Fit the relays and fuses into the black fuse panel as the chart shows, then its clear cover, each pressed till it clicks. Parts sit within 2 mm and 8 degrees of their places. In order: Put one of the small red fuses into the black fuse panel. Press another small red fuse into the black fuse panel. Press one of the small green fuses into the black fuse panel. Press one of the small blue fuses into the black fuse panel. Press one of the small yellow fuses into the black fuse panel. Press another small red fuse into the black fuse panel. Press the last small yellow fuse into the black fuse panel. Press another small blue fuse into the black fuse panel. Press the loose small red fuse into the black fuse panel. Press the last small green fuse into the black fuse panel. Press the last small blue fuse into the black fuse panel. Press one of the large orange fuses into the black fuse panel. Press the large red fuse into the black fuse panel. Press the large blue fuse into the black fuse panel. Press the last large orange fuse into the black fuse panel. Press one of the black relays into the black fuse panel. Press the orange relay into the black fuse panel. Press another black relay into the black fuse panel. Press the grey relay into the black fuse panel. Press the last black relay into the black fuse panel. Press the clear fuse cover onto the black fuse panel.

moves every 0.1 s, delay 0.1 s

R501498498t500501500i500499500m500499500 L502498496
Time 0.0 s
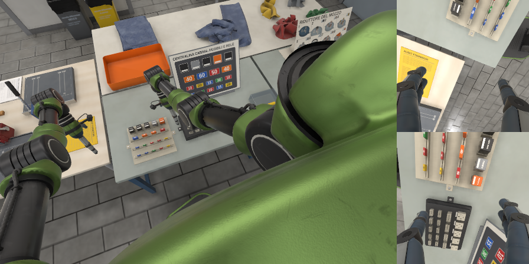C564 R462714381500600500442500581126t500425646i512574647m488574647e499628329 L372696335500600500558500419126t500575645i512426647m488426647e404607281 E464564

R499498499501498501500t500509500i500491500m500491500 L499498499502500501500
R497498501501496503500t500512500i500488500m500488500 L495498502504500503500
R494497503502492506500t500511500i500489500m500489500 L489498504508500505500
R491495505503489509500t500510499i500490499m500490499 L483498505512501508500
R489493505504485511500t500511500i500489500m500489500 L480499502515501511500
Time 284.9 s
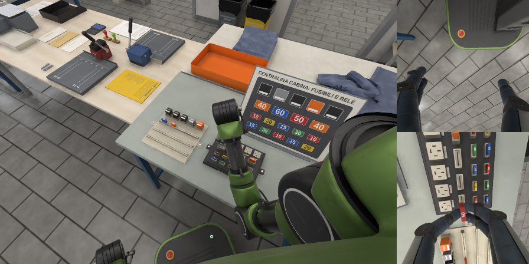C556 R529668350494599490453489413003t500490644i512509646m488510646e543657272 L431734233496600503523504403126t500575645i512426647m488426647e468643181 E479556

R550502470499500500500
R539506476
R526513484
R515515491
R507513496
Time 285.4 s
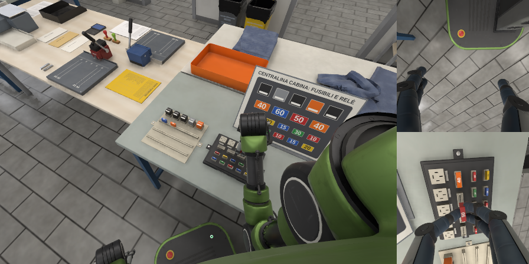C556 R546670340493599489453487413003t500490644i512509646m488510646e547657258 L431734233496600503523504403126t500575645i512426647m488426647e468643181 E479556

R503508498
hold
R500502500
hold
hold
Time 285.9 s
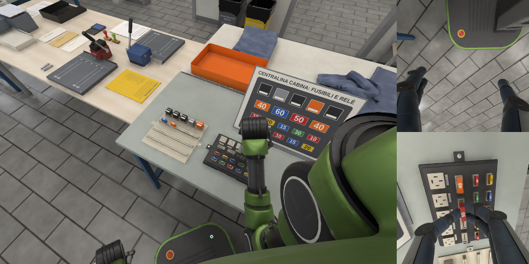C556 R547673339494599489453488413003t500490644i512509646m488510646e547657254 L431734233496600503523504403126t500575645i512426647m488426647e468643181 E479556

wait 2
R500500499500502500500
R500501499500503500500
R500502499
R500504499
R500505499
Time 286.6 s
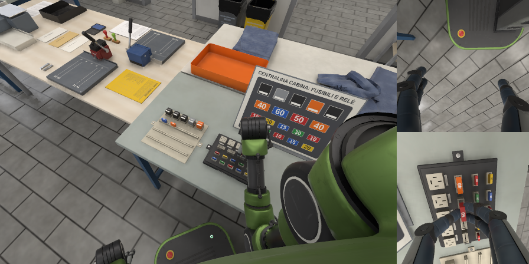C556 R547673339494599489451488414003t500490644i512509646m488510646e547657254 L431734233496600503523504403126t500575645i512426647m488426647e468643181 E479556

R500506499t500524486i500477487m500479489
R499507500
R499507500
R500509500
R500509500
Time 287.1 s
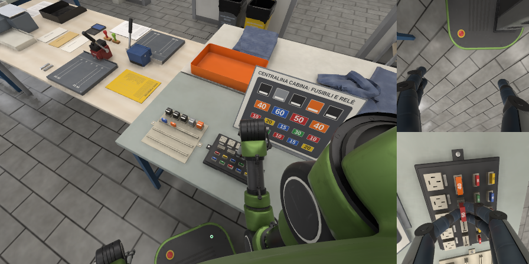C556 R547676339494599489450488414002t500490644i512509646m488510646e547657253 L431734234496600503523504403126t500575645i512426647m488426647e468643181 E479556

R500510500 L500500500
R500511500
R500511499t500523488
hold
hold
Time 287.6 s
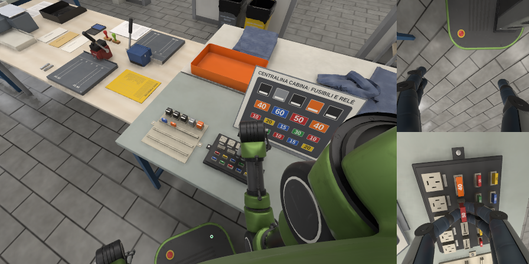C556 R547678339494599490450488414002t500490643i512509646m488510645e547657252 L431734234496600503523504403126t500575645i512426647m488426647e468643181 E479556

R500504500t500521490i500478490m500481491
R500501500t500510496i500490496m500491496
R500500500t500499500i500501500m500500501
R500498500t500498500i500502500m500502500
R500494499t500497500i500502500m500502500
R500489499i500502499m500503499
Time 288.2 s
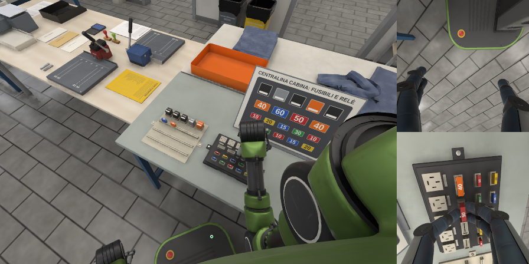C556 R547677339494599489450488414007t500488644i512512647m488512646e547657252 L431734233496600503523504403126t500575645i512426647m488426647e468643181 E479556

R500483500t500498500
R498479501i500502500
R489478506i500503500
R477480512500500499500t500498501i500503501m500502501
R462486521t500497501i500503501
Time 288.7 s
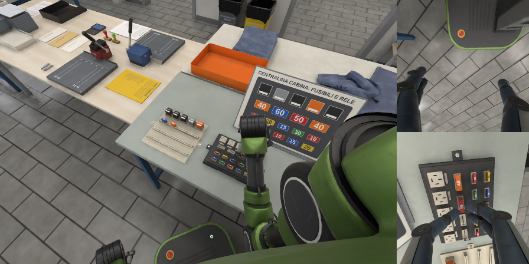C556 R546670340494599490450488414012t500485644i512514646m488515645e547657256 L431734233496600503523504403126t500575645i512426647m488426647e468643181 E479556

R451492527m500502501
R443497532
R439499534501500500500
R437500535
R437500535t500499501
